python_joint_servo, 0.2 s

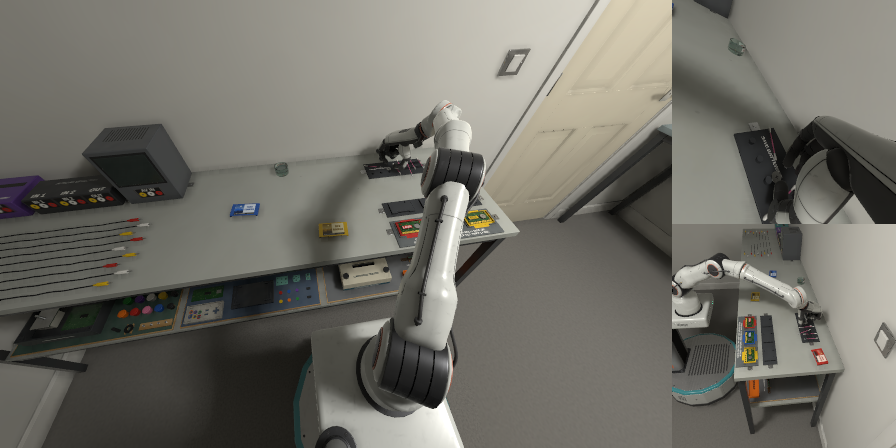R joints 28 53 52 19 75 -102, 791 -228 18, 2 2 -100, 78 62 3, 12, tips 24 43 155, 25 91 157, 9 61 105, -14 57 94, -30 55 84. Torso joints 376. Base. Camera 17 143 636, 62 -10 -78, -16 -99 0
arm.servo_j([0.483, 0.933, 0.901, 0.331, 1.303, -1.776])
arm.gripper.move(0.012)
arm.move_thumb(0.024, 0.043, 0.155)
arm.move_index(0.025, 0.091, 0.157)
arm.move_middle(0.009, 0.061, 0.105)
arm.move_ring(-0.014, 0.057, 0.094)
arm.move_little(-0.030, 0.055, 0.084)
torso.move(0.376)
base.move(0.000, 0.000, 0.000)

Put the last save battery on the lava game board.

arm.servo_j([0.483, 0.941, 0.917, 0.347, 1.279, -1.786])
arm.move_middle(0.009, 0.062, 0.104)
